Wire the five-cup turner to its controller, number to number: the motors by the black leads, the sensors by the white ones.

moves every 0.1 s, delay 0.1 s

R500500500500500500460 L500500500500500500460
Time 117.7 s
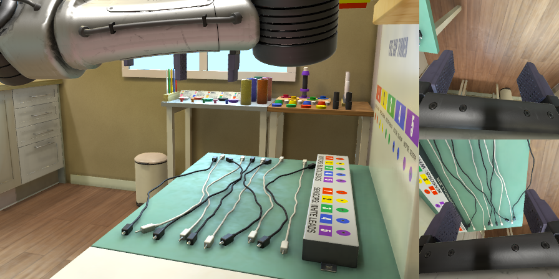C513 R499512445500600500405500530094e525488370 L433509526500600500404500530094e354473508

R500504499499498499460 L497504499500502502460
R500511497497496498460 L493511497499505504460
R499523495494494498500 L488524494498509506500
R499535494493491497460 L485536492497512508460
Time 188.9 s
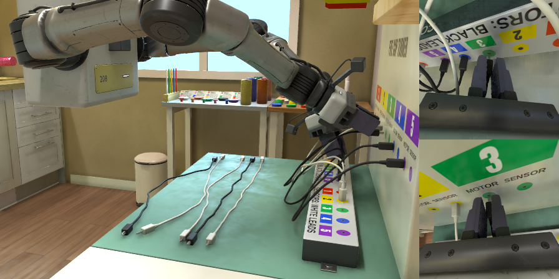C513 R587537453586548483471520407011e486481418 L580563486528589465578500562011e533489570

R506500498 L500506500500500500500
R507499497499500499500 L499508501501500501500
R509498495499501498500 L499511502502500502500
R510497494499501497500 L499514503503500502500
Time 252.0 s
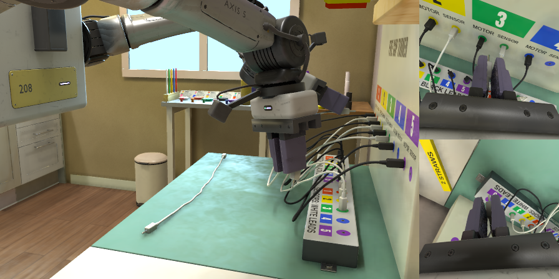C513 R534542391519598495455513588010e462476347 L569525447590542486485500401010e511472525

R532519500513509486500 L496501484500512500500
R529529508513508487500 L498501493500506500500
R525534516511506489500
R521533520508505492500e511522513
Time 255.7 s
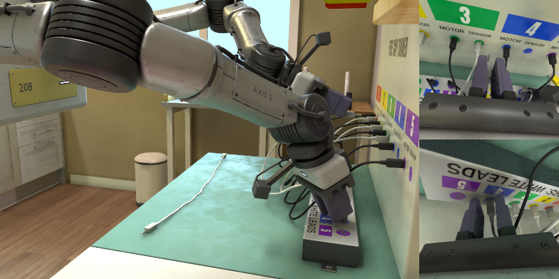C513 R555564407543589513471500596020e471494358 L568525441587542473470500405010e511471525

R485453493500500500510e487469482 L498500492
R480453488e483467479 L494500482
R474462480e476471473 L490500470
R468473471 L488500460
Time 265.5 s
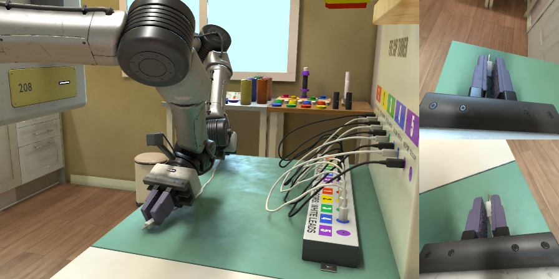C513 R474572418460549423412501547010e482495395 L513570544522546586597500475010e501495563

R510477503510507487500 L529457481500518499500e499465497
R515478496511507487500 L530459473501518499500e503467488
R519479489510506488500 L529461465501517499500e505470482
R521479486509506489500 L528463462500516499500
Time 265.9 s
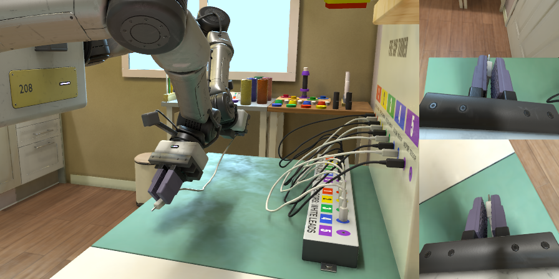C513 R479562418463566435418509556010e480483387 L525553535543545578588499452010e501482562

R522479487509505489500 L527464462500515499500
R523478487509505489500 L527464461500515499500
R524478487509506489500 L526465459501515499500
R525478487509506489500 L526467457501516499500
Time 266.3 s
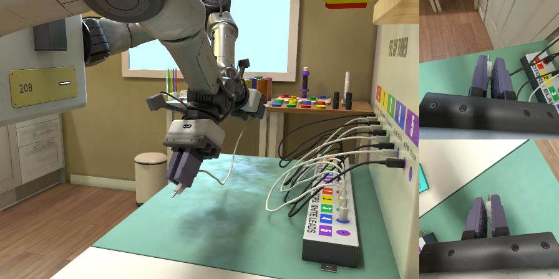C513 R489552412471581449425514565010e474472371 L538536516562544565573499432010e503468552

R527481486510506488500 L526474454500517499500
R529487486510506488500e486490476 L526481451500518499500e504485472
R532496485510506487500e488497479 L525490448500518499500e506490468
R533504485511506486500e490504480 L525495445500519499500e509503472
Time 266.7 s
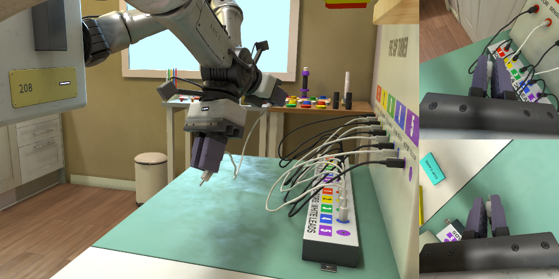C513 R500546407480590462433516573010e470469364 L547528499575543551557498418010e504463544

R534508485511507486500e491509479 L523499444500519499500e510513477
R535507485511507487500e492511481 L522500444500519499500e510518480
R536506485511506487500e492511483 L520500444500519499500e510519479
R537504485511506486500e492512483 L518499443500519499500
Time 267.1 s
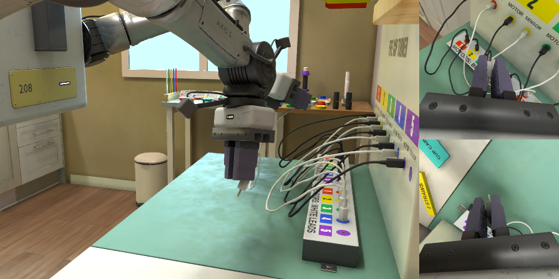C513 R516549400498598480445515582010e465473354 L558527472587541526529498404010e509468531

R537502484511507486500e493512485 L516499442500519499500
R537501484512507486500e493512486 L515500441500519499500
R538500484512507486500e494513488 L512499442500519499500
R539501485511507485500e496514491 L509499445500520499500
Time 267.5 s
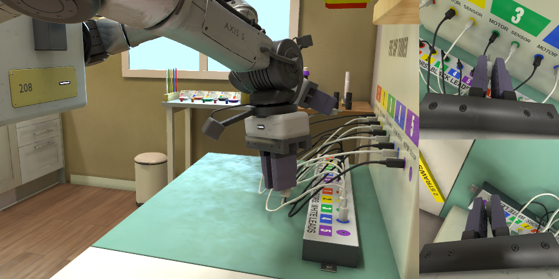C513 R532549393516599496456511589010e463478348 L565526448592540502503499400010e511470518

R538507492511507485500e499517495 L504500454500520500500
R535513501512507486500 L500500464500520499500
R531518511512507487500 L497500475500517499500
R525519516510506488500 L497500484500512500500
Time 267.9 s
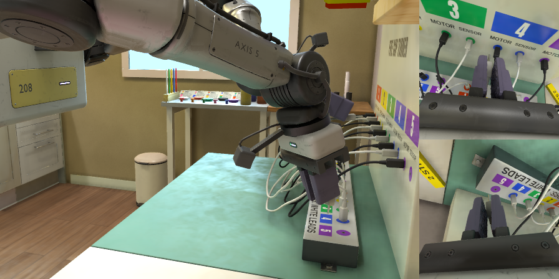C513 R547554392535593509468503595010e464486348 L565526431589539477476499403010e511471514

R516516512506503492500 L498500492500506500500
R508512507503501496500 L499500498500502500500
R503507502
hold
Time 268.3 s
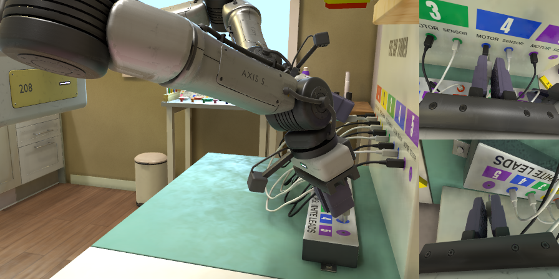C513 R552559395543589513471500596010e465491349 L564526429588539472470500405010e511471514

hold
hold
R499504501
R499508501
R500510501
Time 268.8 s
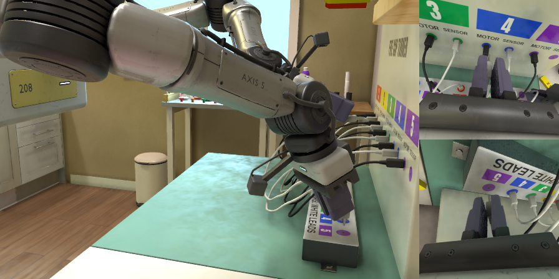C513 R551561395543589513471500596010e465492350 L565526429588539472470500405010e511471514

R500508500500500499500
R500506500
R499507500500500501500
R498511500499500502500
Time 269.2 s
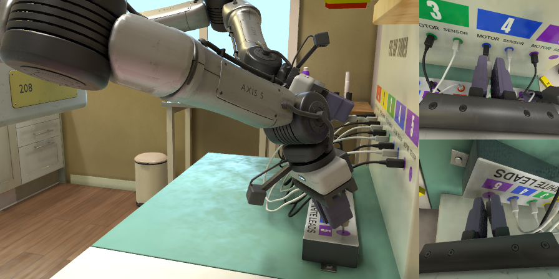C513 R552563395544589513470500596010e466494350 L565526429588539473470500404010e511471514

R496515499499500503500e503503504
R494516499499500503500
R493514498499500504500 L499501500
R496508499499500502500
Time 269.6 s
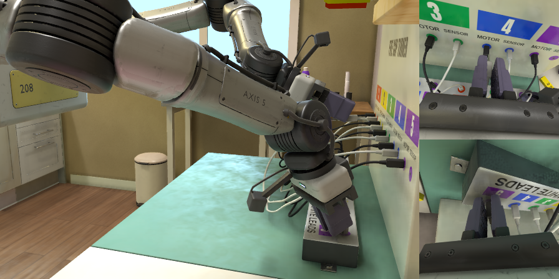C513 R552566395543589513470500595010e466494351 L565525429588539473470500404010e511471514

R498502500500501500500
R498501500
hold
R499501500
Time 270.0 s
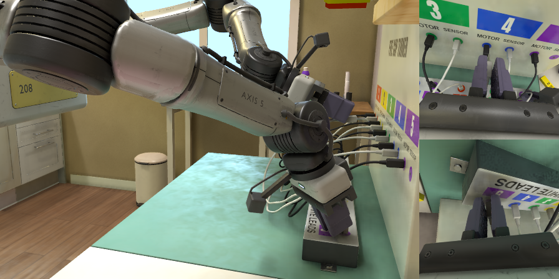C513 R552566395544589513471500596010e466495350 L565526429588539473470500404010e511471514

hold
R499501500500499501510
hold
hold
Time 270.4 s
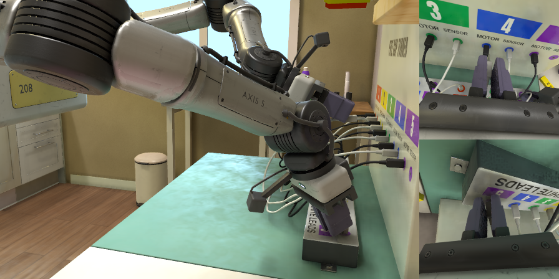C513 R552566395543589514470500595013e466495351 L565526429588539472470500405010e511471514

hold
R500498500
R498492499
R495484498
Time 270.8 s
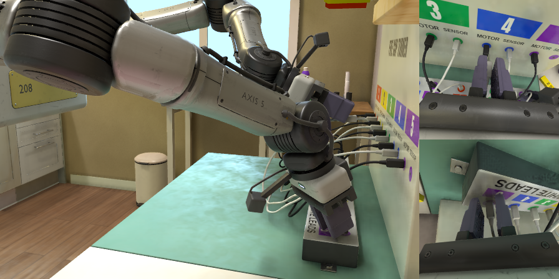C513 R551566395542590514470500595020e466495351 L565526429588539473470500404010e511471514

R491473497 L499500498
R486464494500501500510 L498500494
R480460485e480473478 L494500481
R475464474e472473472 L490500467
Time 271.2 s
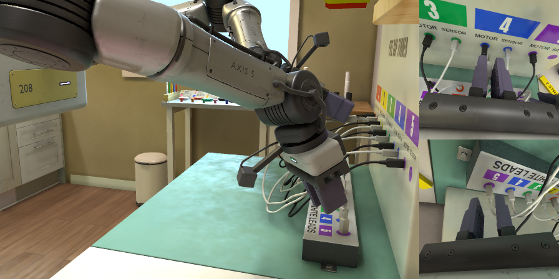C513 R547554394543589513471500596020e463489346 L564526428588539473470500404010e511471513

R471476463 L485500455
R469489456 L484500449
R469497453 L483500447
R470499454e461500471 L484501448
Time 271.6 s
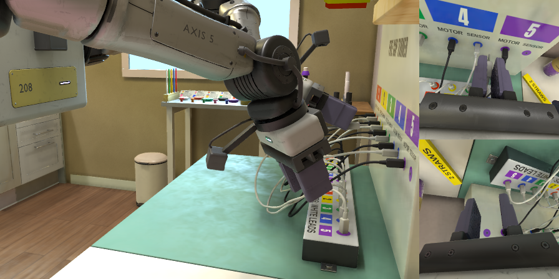C513 R535545378543589513471500596030e449481333 L558526409588539473470500404010e509473498

R474500459 L489505451
R478500466 L497511457e486516458
R487501479 L508519469
R494500491 L516524482
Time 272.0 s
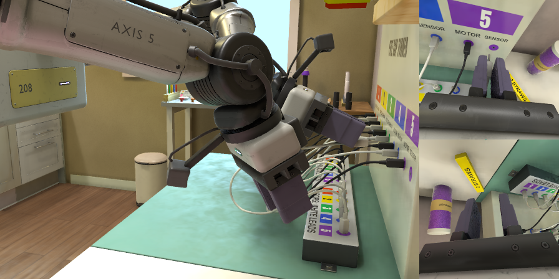C513 R524545361543589513471500596030e433482321 L556530388588539473471499404010e503481476

R500500499 L518522493
L513515497
L507508499
hold
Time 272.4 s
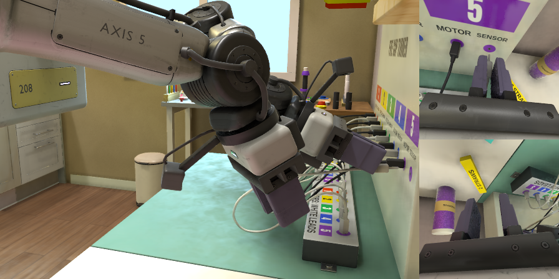C513 R524545360543589513471500596030e432483321 L561537386588539473470499404010e502487472

hold
hold
hold
hold
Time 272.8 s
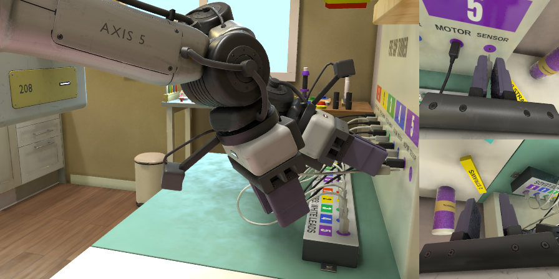C513 R524545360543589513471500596030e432483321 L562537386588539473470500404010e502488472

L504500499502500504500
L508500497503500507500
L509499497
L507500498
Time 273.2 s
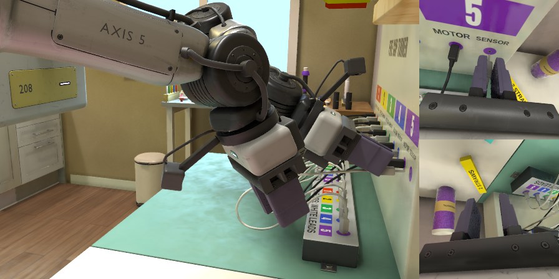C513 R524545360543589513471500596030e432483321 L564537385585545474470500405010e501489471

L506500499
L507500498
L512497498499500499500
L517495497499500497500
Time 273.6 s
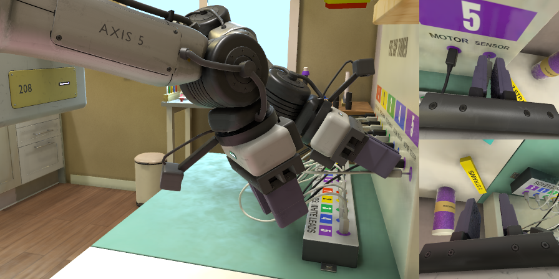C513 R523545361543590513471500596030e432483321 L566537384585546473470500405010e501490469

L516494498499500496500
L514493499
L510495499499500497500
L504497500500499499500
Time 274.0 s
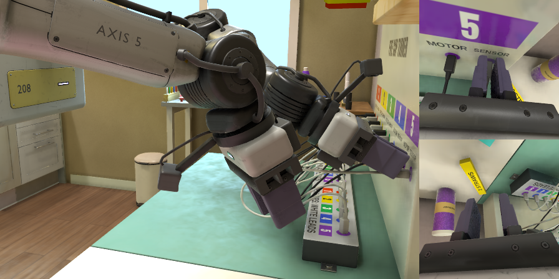C513 R523545361543590513471500596030e432483321 L568537384585546473470500405010e500491468

L501498500
hold
hold
R500500500
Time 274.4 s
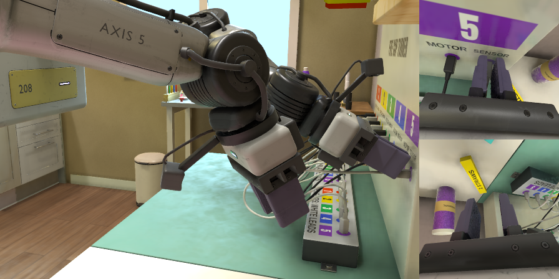C513 R524545360543589513471500596030e432483321 L568537384585546474470500405010e500491468

hold
hold
L501498500499500499510
hold
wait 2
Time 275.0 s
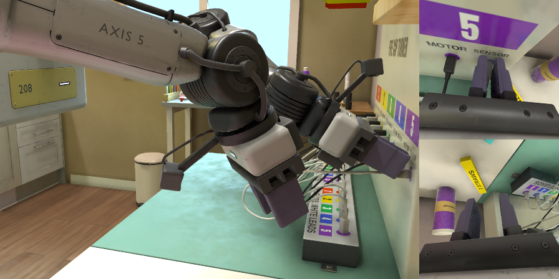C513 R524545361543589513471500596030e432483321 L568537384585545473470500405018e500491469

L499501500
hold
R496499501 L497498501
R488497504 L493492502
